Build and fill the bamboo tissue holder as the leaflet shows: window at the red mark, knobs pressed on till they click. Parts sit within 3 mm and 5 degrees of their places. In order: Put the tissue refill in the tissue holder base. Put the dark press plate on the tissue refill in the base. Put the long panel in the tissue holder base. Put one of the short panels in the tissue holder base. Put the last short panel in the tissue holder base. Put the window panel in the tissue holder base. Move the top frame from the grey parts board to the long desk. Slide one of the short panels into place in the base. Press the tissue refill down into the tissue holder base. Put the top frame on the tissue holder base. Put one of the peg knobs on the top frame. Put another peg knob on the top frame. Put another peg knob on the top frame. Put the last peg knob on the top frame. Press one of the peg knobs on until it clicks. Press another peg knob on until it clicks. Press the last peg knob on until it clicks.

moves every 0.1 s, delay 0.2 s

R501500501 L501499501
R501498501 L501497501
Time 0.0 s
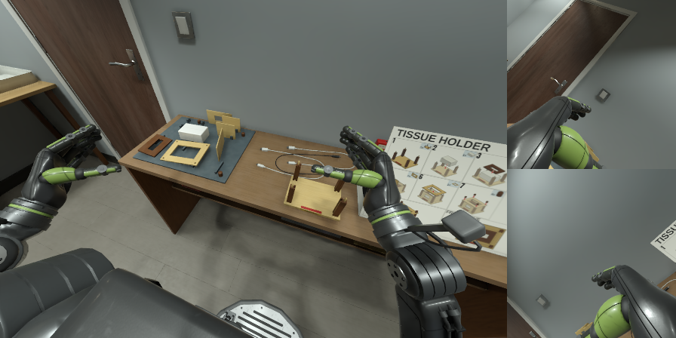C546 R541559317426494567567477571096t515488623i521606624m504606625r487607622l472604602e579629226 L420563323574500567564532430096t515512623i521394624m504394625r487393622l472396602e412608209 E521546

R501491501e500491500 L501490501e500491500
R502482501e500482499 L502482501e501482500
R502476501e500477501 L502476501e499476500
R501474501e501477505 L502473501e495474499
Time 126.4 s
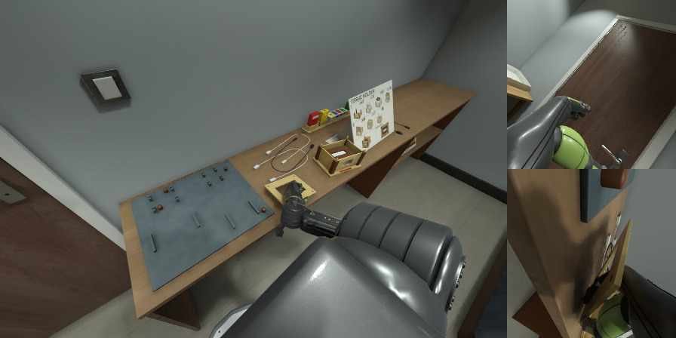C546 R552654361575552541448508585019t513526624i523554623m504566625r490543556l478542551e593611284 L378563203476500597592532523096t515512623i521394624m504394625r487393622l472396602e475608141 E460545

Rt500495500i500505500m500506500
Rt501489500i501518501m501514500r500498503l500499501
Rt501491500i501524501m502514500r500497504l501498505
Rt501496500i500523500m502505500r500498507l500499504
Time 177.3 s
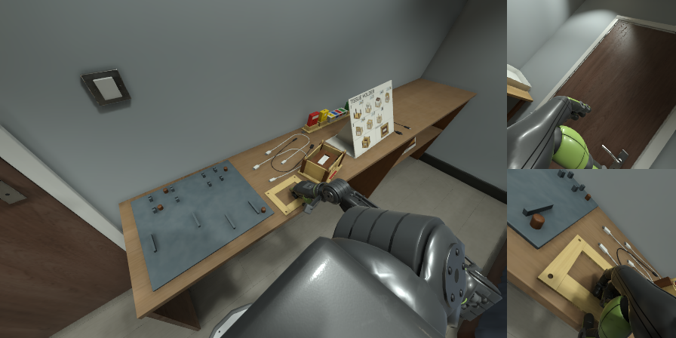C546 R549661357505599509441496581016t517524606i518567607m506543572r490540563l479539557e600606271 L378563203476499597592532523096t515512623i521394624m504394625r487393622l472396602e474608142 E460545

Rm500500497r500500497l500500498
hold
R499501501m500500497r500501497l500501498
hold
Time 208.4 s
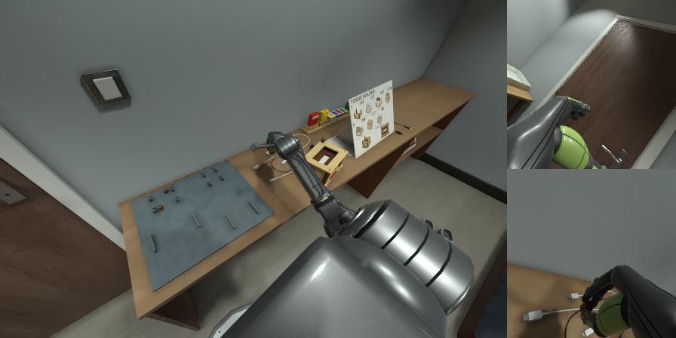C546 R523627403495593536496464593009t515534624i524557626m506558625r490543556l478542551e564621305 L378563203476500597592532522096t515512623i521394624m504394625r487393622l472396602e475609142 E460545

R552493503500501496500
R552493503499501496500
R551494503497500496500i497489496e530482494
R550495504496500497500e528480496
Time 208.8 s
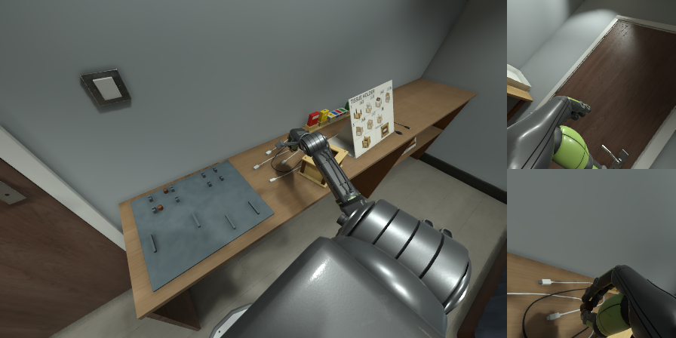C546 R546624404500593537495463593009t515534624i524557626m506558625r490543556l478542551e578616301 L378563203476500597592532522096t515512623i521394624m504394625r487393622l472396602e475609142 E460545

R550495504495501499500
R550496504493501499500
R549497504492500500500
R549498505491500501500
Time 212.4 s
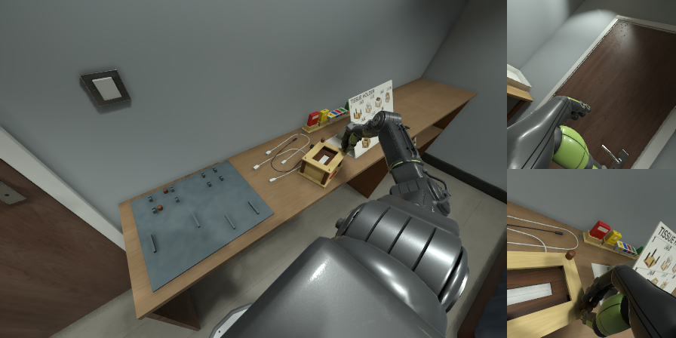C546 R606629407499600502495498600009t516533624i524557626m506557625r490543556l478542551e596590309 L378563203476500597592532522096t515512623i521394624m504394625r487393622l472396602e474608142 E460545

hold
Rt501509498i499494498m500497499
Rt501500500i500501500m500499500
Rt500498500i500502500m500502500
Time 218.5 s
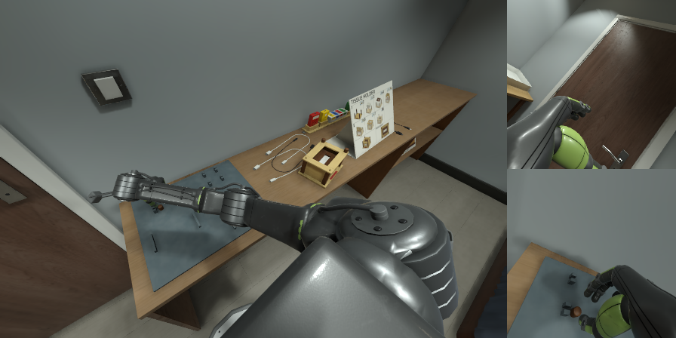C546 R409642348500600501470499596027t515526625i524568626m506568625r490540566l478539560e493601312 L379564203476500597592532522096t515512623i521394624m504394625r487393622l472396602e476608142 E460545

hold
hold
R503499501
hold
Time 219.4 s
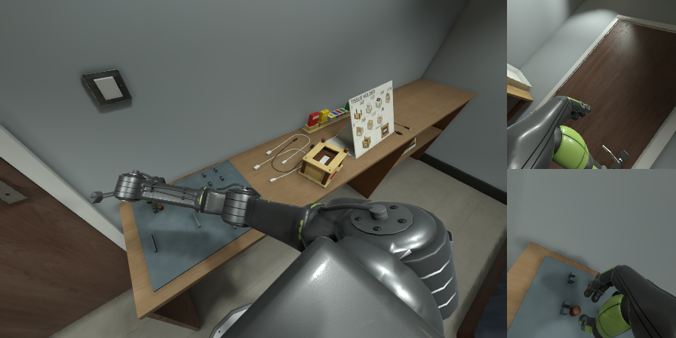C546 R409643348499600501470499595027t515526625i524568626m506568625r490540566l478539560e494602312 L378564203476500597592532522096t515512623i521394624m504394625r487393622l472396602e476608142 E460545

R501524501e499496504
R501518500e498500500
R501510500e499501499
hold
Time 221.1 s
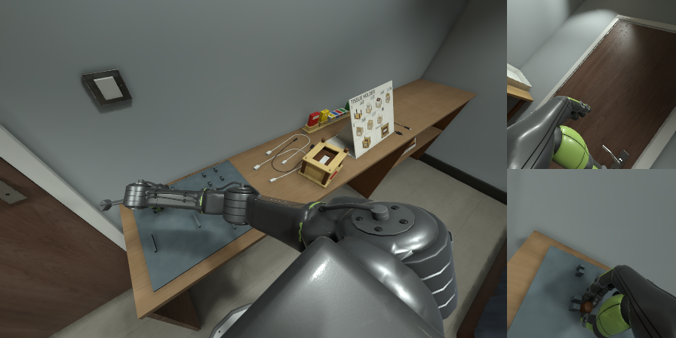C546 R409653348499600500470500595012t515530624i524559626m506557626r490540566l478539560e494601314 L378564203476500597592532522096t515512623i521394624m504394625r487393622l472396602e476608142 E460545

Ri498490496m500494497r500500497l501501497
R501499500t503514496r500500497l501501497
R501493500
R501487500t504514496i497491497r500500497l500500498
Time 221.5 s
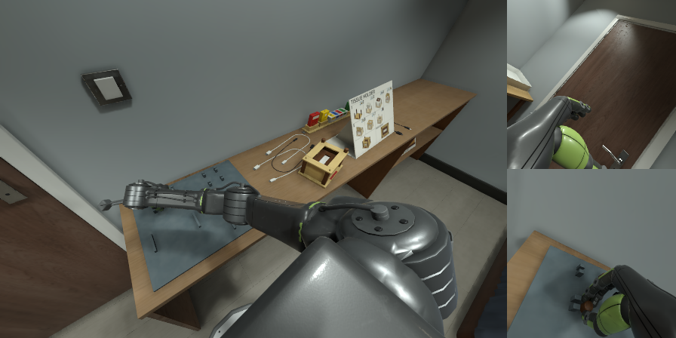C546 R409653348499600500470500595009t513534624i525557626m506558625r490540563l479539557e494601314 L378564203476500597592532522096t515512623i521394624m504394625r487393622l472396602e476608142 E460545

R501481501
R501480500t504514496r500501497l500500498
R501486500
hold
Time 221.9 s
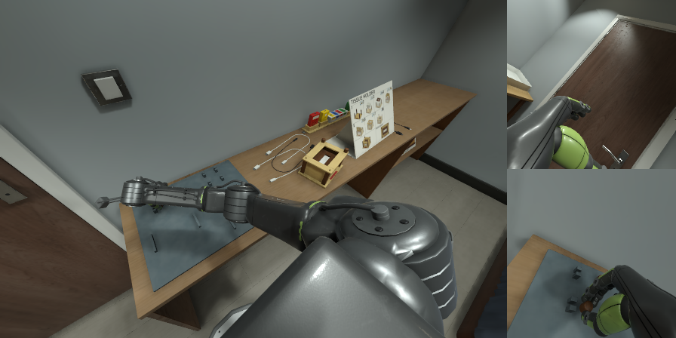C546 R409648348499600500470499595009t514533624i525557626m507557625r490540559l479540554e494600315 L378564203476500597592532522096t515512623i521394624m504394625r487393622l472396602e476608142 E460545

Rt504514496r499501499l500501499
R500499500
hold
Rr500501499l500501499
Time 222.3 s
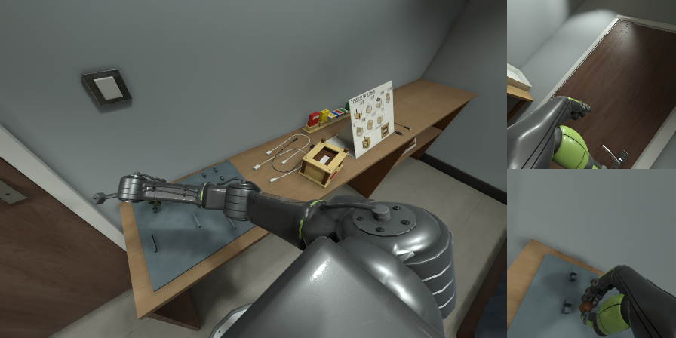C546 R409645348499600500470500595009t514533625i525557626m507557625r490541557l479540552e494599316 L378564203476500597592532522096t515512623i521394624m504394625r487393622l472396602e476609142 E460545

hold
Re497508490
Re496514483
R501501499t503515495i497489496r500501499e495514481
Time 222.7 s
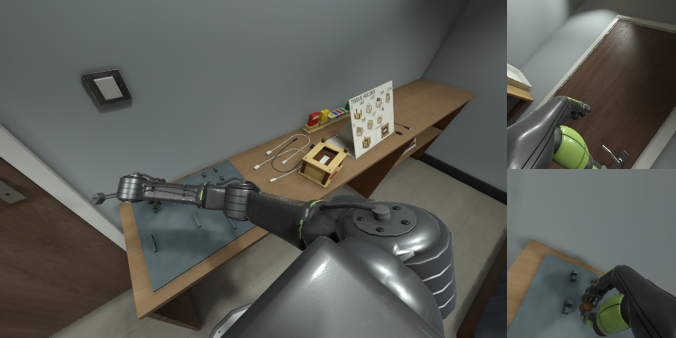C546 R409645348499600500470500595009t515533625i525558626m507557625r490542556l478541551e494599316 L378564203476500597592532522096t515512623i521394624m504394625r487393622l472396602e476608142 E460545

Rt503516495e495511482
Re494510481
Re494509482
Rt503517495i497488496
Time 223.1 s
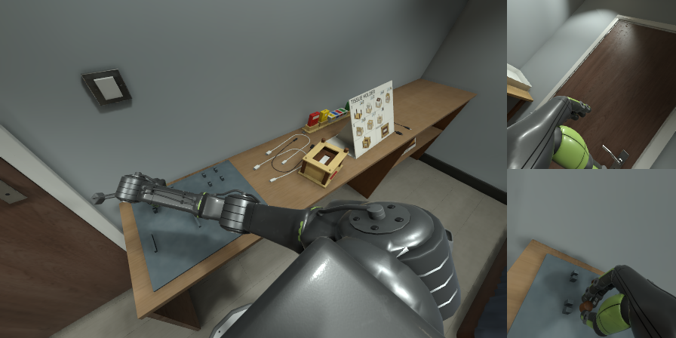C546 R409645348499600500470500595009t515533625i525558626m507557625r490543556l478542551e492604308 L378564203476500597592532523096t515512623i521394624m504394625r487393622l472396602e476608142 E460545

hold
hold
R508492503502500501500t503514496i498489496
R517485506503500502500e520508514
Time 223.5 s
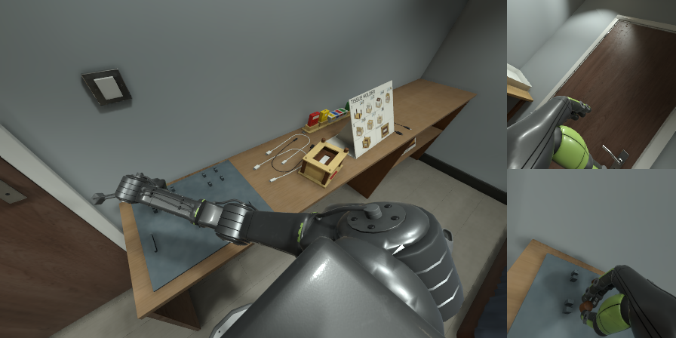C546 R409645348499600500470500596009t515534625i524558627m507557625r490543556l478542551e491606304 L378564203476500597592532523096t515512623i521394624m504394625r487393622l472396602e476608142 E460545

R532484510505499504500m499495498e539513525
R544486513508498506500t504516495e553519524
R550487514509497507500t504518494i497489496m499494497e559520517
R551486514508497507500t504519493i496488495m500494497e557520507
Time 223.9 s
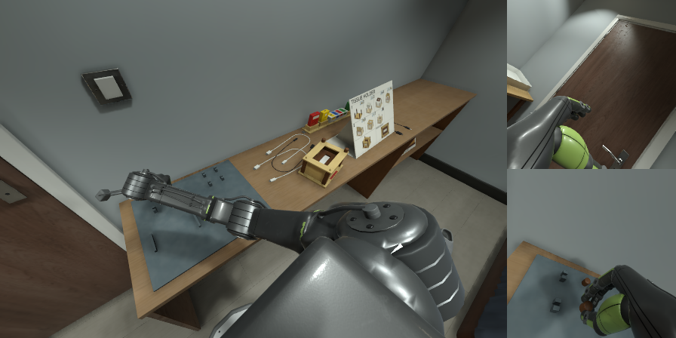C546 R416640350496600505470494595009t514533625i525557626m506557625r490543556l478542551e500610309 L379564203476500597592532522096t515512623i521394624m504394625r487393622l472396602e476608142 E460545

R550486514508497507500i496487495
R550487515508498506500
R550488516507498505500
R550489516506498503500
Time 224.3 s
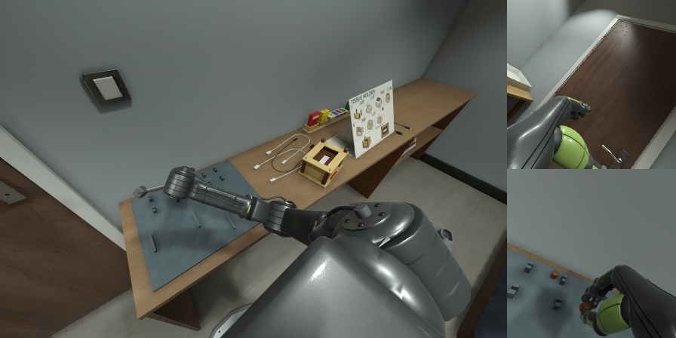C546 R437634356485597518468478592008t515534624i525558627m506556624r490543556l478542551e524618313 L378564203476500597592532522096t515512623i521394624m504394625r487393622l472396602e475608142 E460545

R550491517506498501500
R549492517505498500500
R549492517504498499500e553483505
R549493516503498497500e552478506
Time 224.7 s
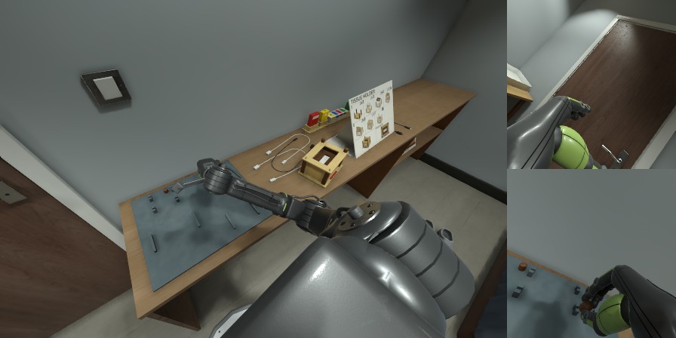C546 R458629363479594527466467588008t515534624i525558627m506556624r490543556l478542551e548618315 L378564203476500597592532522096t515512623i521394624m504394625r487393622l472396602e475608142 E460545

R549494517503498496500e550475503
R549495517502498495500e548471501
R549494517502499495500e547466500
R548494517502499495500
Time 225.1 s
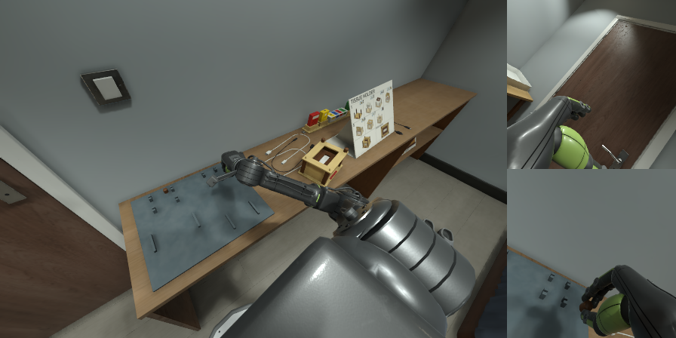C546 R479626370482593532462463585008t515534624i525558627m506556624r490543556l478542551e570610316 L378563203476499597592532522096t515512623i521394624m504394625r487393622l472396602e475608142 E460545

R548495517501499495500
R548496517499499495500
R546496517498498496500
R543496516497498496500e527459491
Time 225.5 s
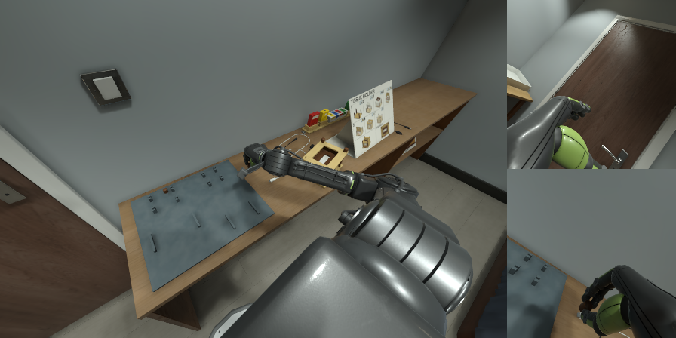C546 R500624377488593534458464583008t515534624i525558627m506556624r490543556l478542551e589593315 L378563203476499597592532522096t515512623i521394624m504394625r487393622l472396602e475608142 E460545

R542497515495498496500e520478485
R544498516493498496500
R546498517492498497500t503518494i497485495m500495499
R545498518491498497500
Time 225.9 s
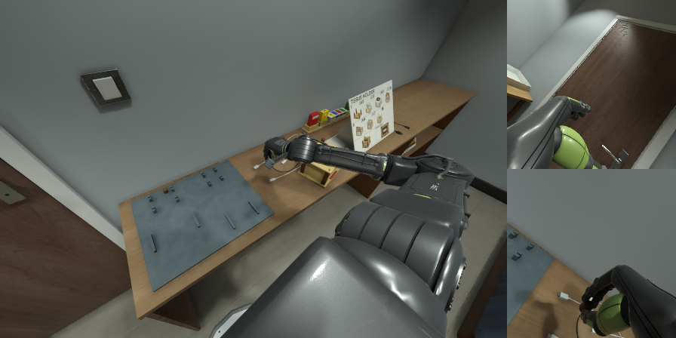C546 R520623383492595529453471583008t515534624i525558627m506556624r490543556l478542551e601577311 L378563203476500597592532522096t515512623i521394624m504394625r487393622l472396602e475608142 E460545

R545499518490498497500
R544499517490498496500
R544499516489498496500
R542499516489498497500
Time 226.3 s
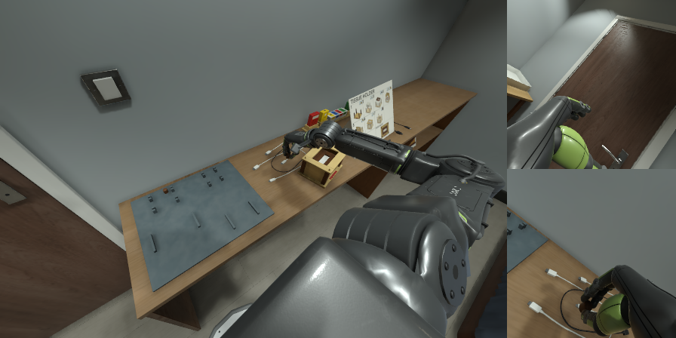C546 R540623390495599516449484585007t514534624i526557627m506557626r490543556l478542551e605573307 L378563203476499597592532522096t515512623i521394624m504394625r487393622l472396602e474608142 E460545

R529504512492498498500
R514509506
R504507502t505518494i495486494m500494497
R500502500500500499500
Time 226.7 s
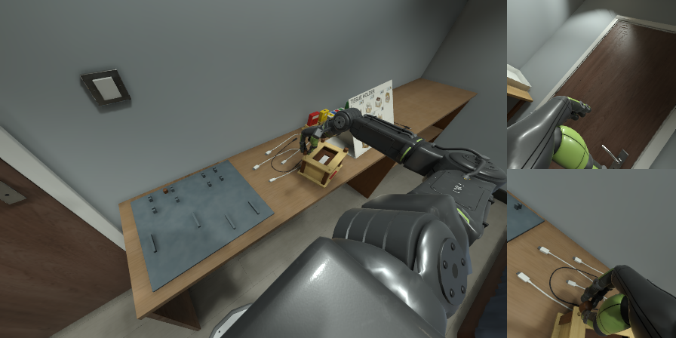C546 R557624396499600501446498584007t514534624i526557627m506557626r490543556l478542551e605570309 L378563203476500597592532522096t515512623i521394624m504394625r487393622l472396602e474608142 E460545

hold
hold
hold
hold
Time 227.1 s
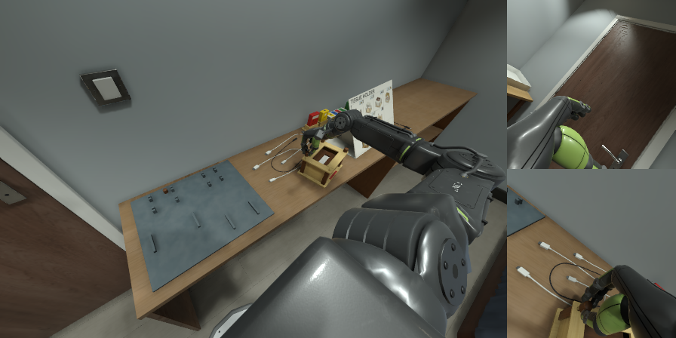C546 R559626396500600501446499584008t515534624i525557627m506556625r490543556l478542551e605570309 L378563203476500597592532522096t515512623i521394624m504394625r487393622l472396602e474608142 E460545

R498500500
R496500500
hold
hold
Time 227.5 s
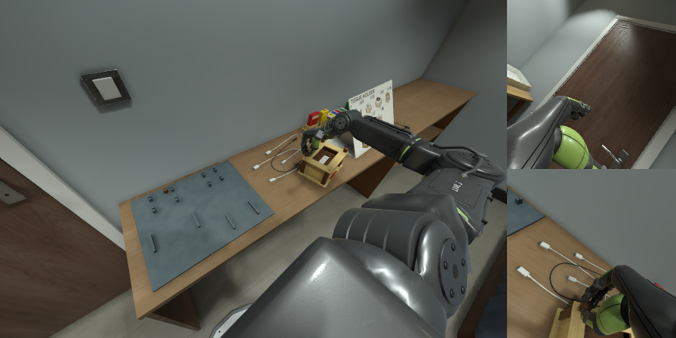C546 R558626396500600501446499584008t515534624i525557627m506556625r490543556l478542551e605570309 L378563203476500597592532523096t515512623i521394624m504394625r487393622l472396602e474608142 E460545

hold
R499500500
R500501500501500501500
R500502500
R499503500502499501500
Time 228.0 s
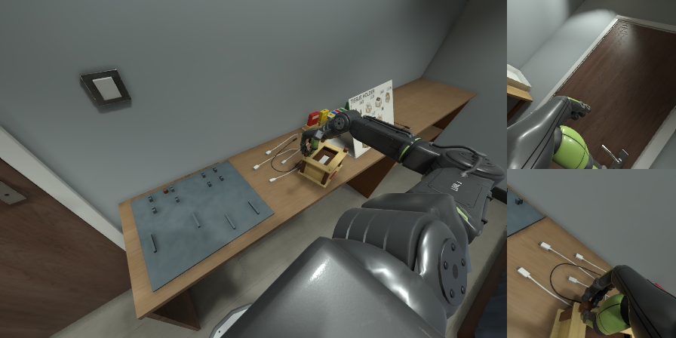C546 R558626396500600501446499584008t515534624i525557627m506556625r490543556l478542551e604570309 L378563203476500597592532522096t515512623i521394624m504394625r487393622l472396602e474608142 E460545

R499504500
R499505500e500498501
R499504501e500496501
R499502500
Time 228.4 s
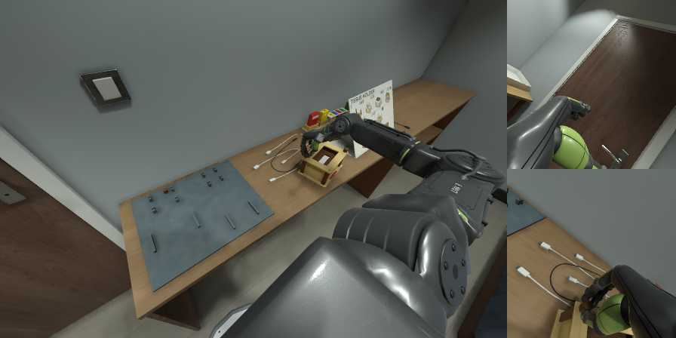C546 R558628396498600503445496584008t515534624i525557627m506556625r490543556l478542551e605571308 L378563203476500597592532522096t515512623i521394624m504394625r487393622l472396602e474608142 E460545

R498501500
hold
hold
hold
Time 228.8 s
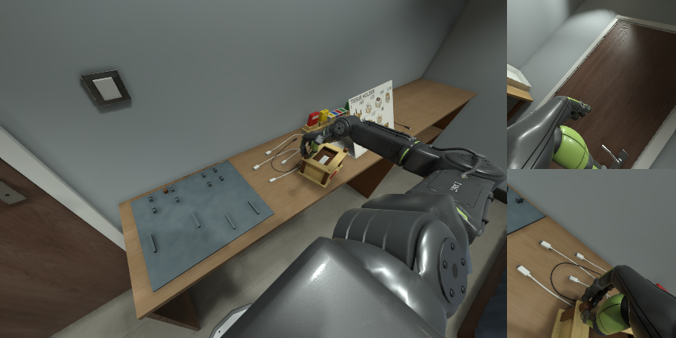C546 R558630396498600503445496584008t515534624i525557627m506556625r490543556l478542551e605571308 L378564203476500597592532522096t515512623i521394624m504394625r487393622l472396602e475609142 E460545

Rt502509498i498492498m500498499
R499499500t500501500i500499500m500499500
Rt500498500i500502500m500502500
Rt500496500i500504500m500504500
Rt500492499i500510498m500510499r500499502l500499501
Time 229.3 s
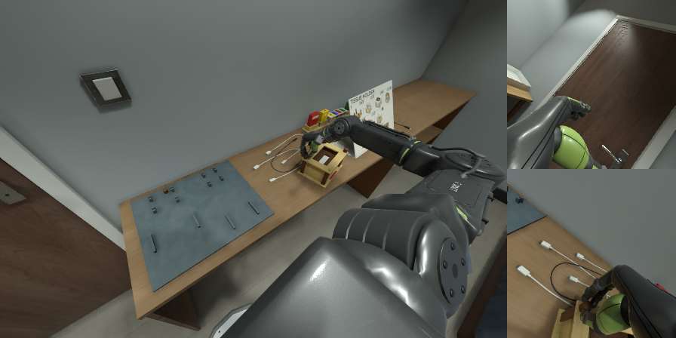C546 R558630396498600503445496584010t515532625i525558627m506557625r490543556l478542551e605571308 L378564203476500597592532523096t515512623i521394624m504394625r487393622l472396602e475609142 E460545

Ri499510498m500510500r500496503l501497503
Rt500498500i499505499m500506501r500498506l501498505
Rt500501500m500501501r500499504
R499492500i499498500r500500503
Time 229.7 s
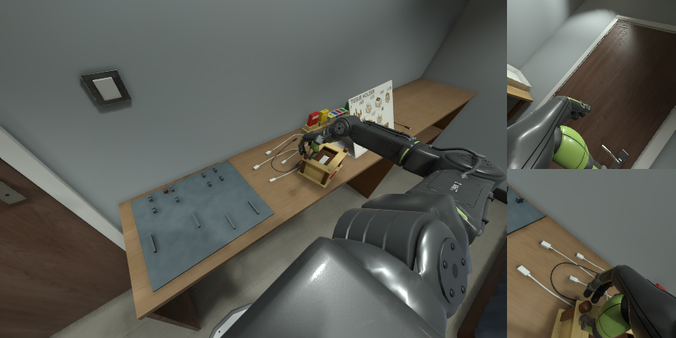C546 R558630396498600503445496584027t515525624i525568625m506566625r490540558l478539553e605571308 L378564203476500597592532522096t515512623i521394624m504394625r487393622l472396602e475609142 E460545

R499480500r500500502l500501503
R498478500r500500502
R498488500r500500502l500500503
Rr500500502
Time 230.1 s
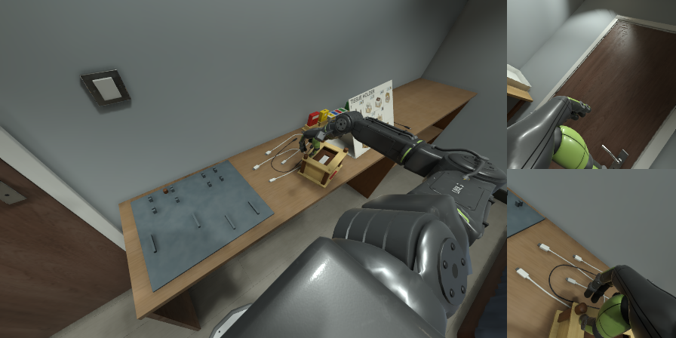C546 R558624396498600503445496584025t515527624i524567625m506566626r490540562l479540557e605571308 L378564203476500597592532522096t515512623i521394624m504394625r487393622l472396602e474609142 E460545

Rr500500502
Rr500500502
hold
R499499500e499508499
Re497516498
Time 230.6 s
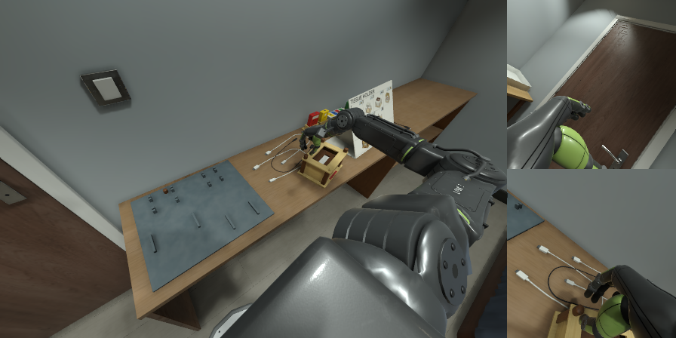C546 R558623396498600503445496584025t515527624i524567625m506566626r490540566l478539559e605571308 L378564203476500597592532522096t515512623i521394624m504394625r487393622l472396602e475609142 E460545

Re496519498
Re495518499
R498501500499500500500e494519499
Re494516499
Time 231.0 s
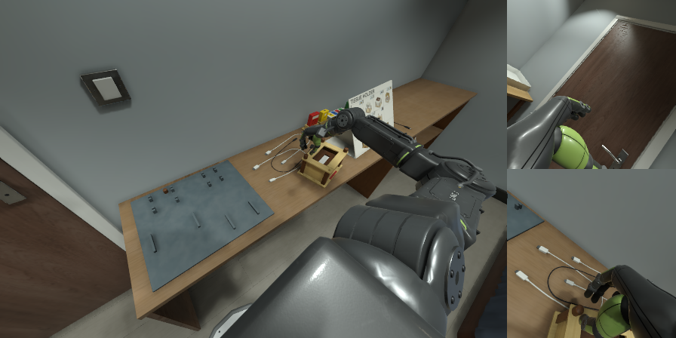C546 R558623396498600503445496584025t515527624i524567625m506566626r490540566l479539559e604576307 L378563203476500597592532522096t515512623i521394624m504394625r487393622l472396602e474608142 E460545

hold
R499499500
hold
hold
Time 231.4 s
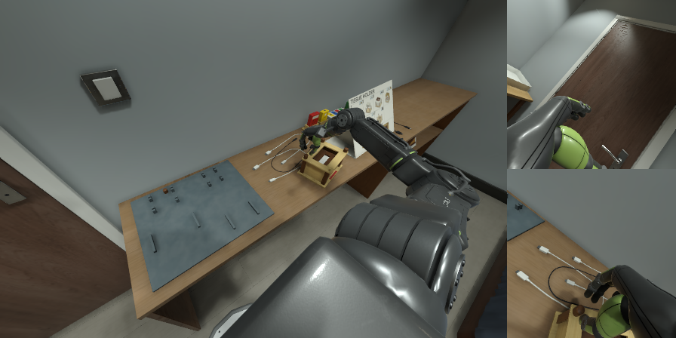C546 R558623396498600503445497584025t515527624i524567625m506566626r490540566l479539559e602582307 L378563203476500597592532522096t515512623i521394624m504394625r487393622l472396602e474608141 E460545

R485499497503500500500t500499500i500501500m500502500
R470498493507500501500
R458499490510500502500
R451499488511501502500
R447500488511500502500
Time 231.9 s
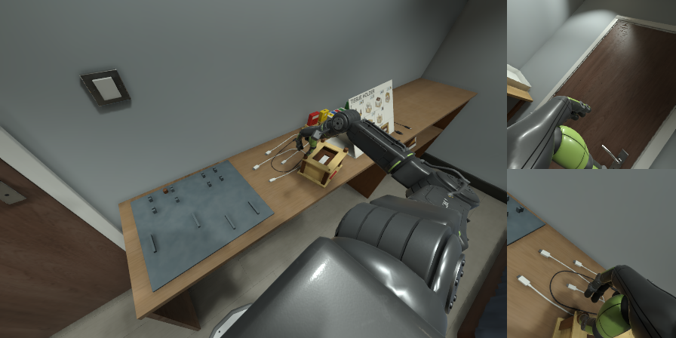C546 R552623395497600507445492583026t515526624i524567625m506568626r490540566l479539559e602584306 L378563203476500597592532523096t515512623i521394624m504394625r487393622l472396602e474608141 E460545

R446500488511500503500
R447501488509500503500
R447502488508500503500
R446502488507500503500
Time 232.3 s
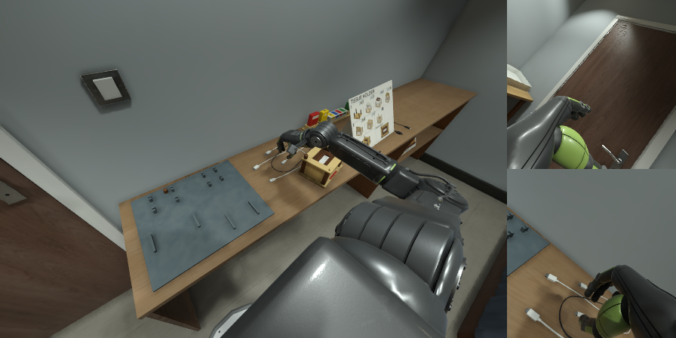C546 R531623391494597524446477581027t515526624i524568625m506568626r490540566l479539559e599589306 L378563203476500597592532523096t515512623i521394624m504394625r487393622l472396602e475608142 E460545

R446502488505500503500
R447503489503499504500
R447504490501499504500
R447504489500499504500
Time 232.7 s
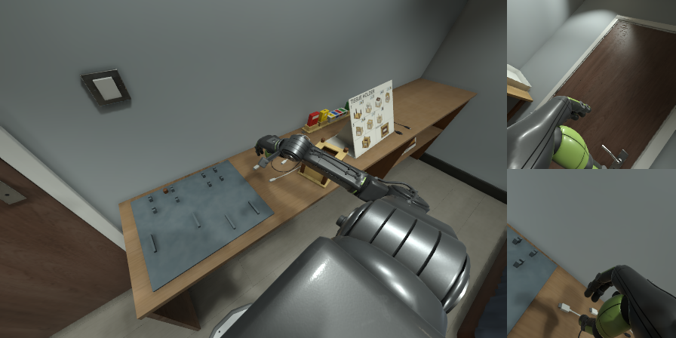C546 R508623386490594533448467579027t515526624i524568625m506568626r490540566l479539559e589600310 L378563203476500597592532523096t515512623i521394624m504394625r487393622l472396602e475608142 E460545

R447504489499499504500
R448505489498499503500
R448505489498499503500
R448506490498500503500
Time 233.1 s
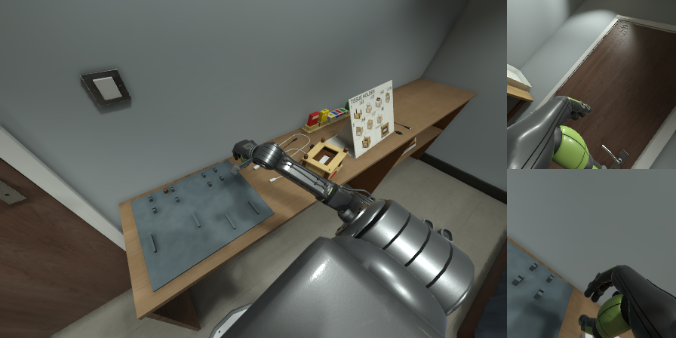C546 R485625381484593533449464578027t515526624i524568625m506568626r490540566l479539559e571612313 L378563203476500597592532523096t515512623i521394624m504394625r487393622l472396602e475608142 E460545

R449507490497500502500
R449507490496500500500
R450507490495500499500
R451508490494499498500
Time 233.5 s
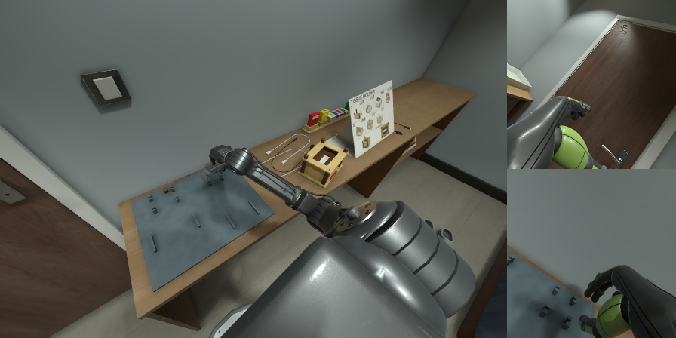C546 R463628377481594530450465579027t515526624i524568625m506568626r490540566l479539559e550618314 L378564203476500597592532523096t515512623i521394624m504394625r487393622l472396602e475608142 E460545

R452509490494499497500
R452509491493500495500
R452510491492500494500e452482507
R452510491491500494500e454475509
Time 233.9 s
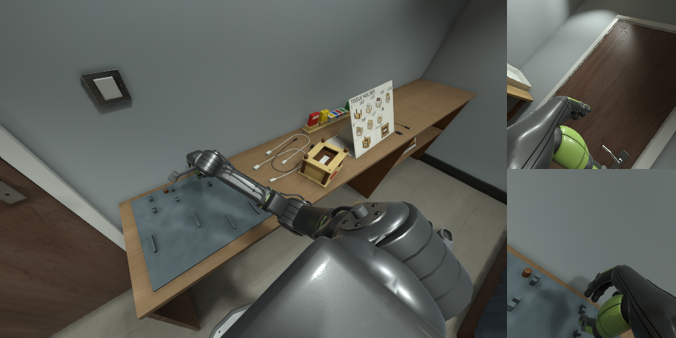C546 R442632373484596521448473581027t515526624i524568625m506568626r490540566l479539559e529618315 L378564203476500597592532523096t515512623i521394624m504394625r487393622l472396602e475608142 E460545

R454511492491501494500e452473503
R454511492491501494500
R457512492492500494500
R472512494495500496500e466474496
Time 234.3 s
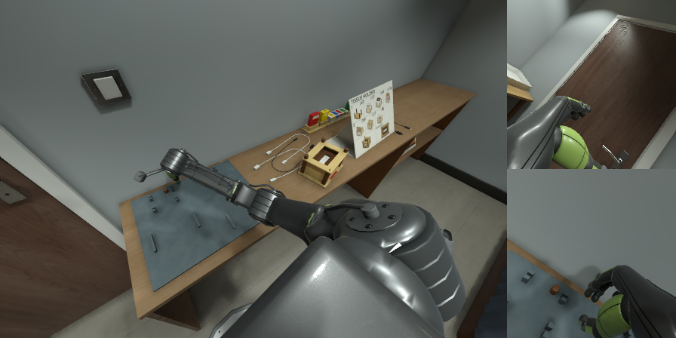C546 R421637368493599508447489584027t515526624i524568625m506568626r490540566l479539559e508608317 L378564203476500597592532523096t515512623i521394624m504394625r487393622l472396602e475608141 E460545

R488512498498500498500e486485501
R499508501e498495502
hold
hold
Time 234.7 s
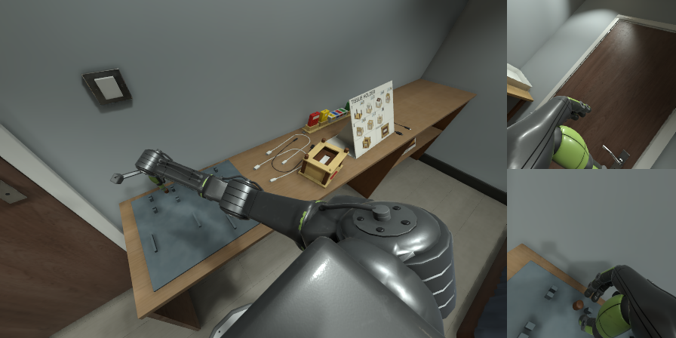C546 R409642366501600500447500585027t515526624i524568625m506568626r490540566l479539559e493597316 L378564203476500597592532523096t515512623i521394624m504394625r487393622l472396602e476608142 E460545

hold
hold
hold
R502499501
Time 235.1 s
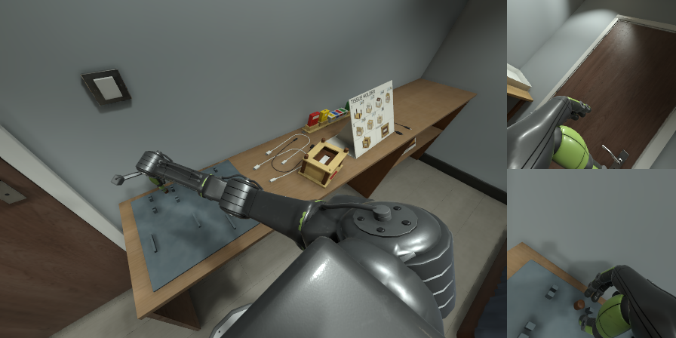C546 R409643366500600500447500585027t515526624i524568625m506568626r490540566l479539559e493597316 L378564203476500597592532523096t515512623i521394624m504394625r487393622l472396602e476608142 E460545

R503498501
hold
R502499500
hold
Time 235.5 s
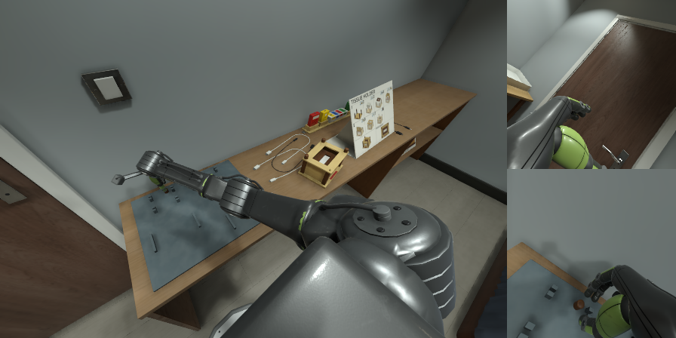C546 R409643366500600500447500585027t515526624i524568625m506568626r490540566l479539559e493597316 L378564203476500597592532522096t515512623i521394624m504394625r487393622l472396602e476608142 E460545

hold
R498510505500500501500
R495521509e491489500
R496523508e491488501
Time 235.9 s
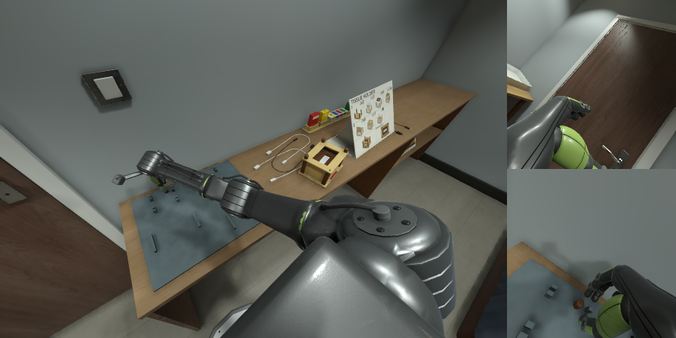C546 R409643366500600500447500585027t515526624i524568625m506568626r490540566l479539559e494597316 L378564203476500597592532522096t515512623i521394624m504394625r487393622l472396602e476608142 E460545

R499518504e495493500
R500510501e498497499
Re500498499
R501499500
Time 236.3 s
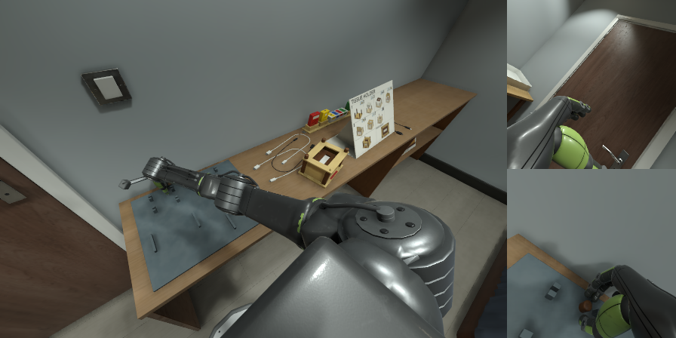C546 R408653369500600500447500585027t515526624i524568625m506568626r490540566l479539559e490593316 L378564203476500597592532523096t515512623i521394624m504394625r487393622l472396602e476608141 E460545

hold
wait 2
Rt500505500i500495500m500494500
hold
Rt500505500i500495500m500494500
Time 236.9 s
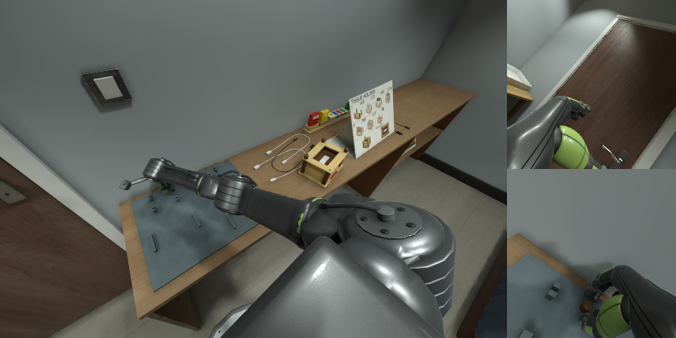C546 R407653369499600500447500585027t515526624i524568625m506568626r490540566l479539559e490593316 L378564203476500597592532522096t515512623i521394624m504394625r487393622l472396602e476608141 E460545

Rt500504500i500495500m500494499
Rt500504500i500495500m500494500
Rt500504500i500495500m500494500
Rt500501500i500499500m500499500
